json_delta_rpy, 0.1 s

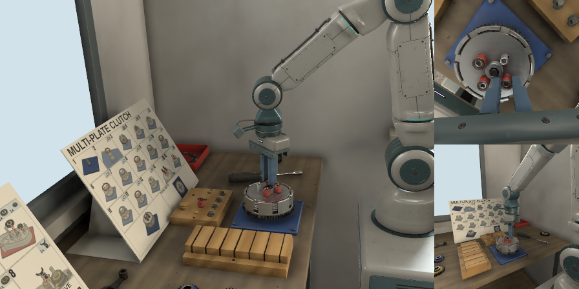R 399 43 918, 0 0 -100, 71 -70 0, 16. Base. Camera 230 1056 1402, 27 -90 -35, -96 -26 -6

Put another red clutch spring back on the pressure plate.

{"arm": {"grip": 0.09}}
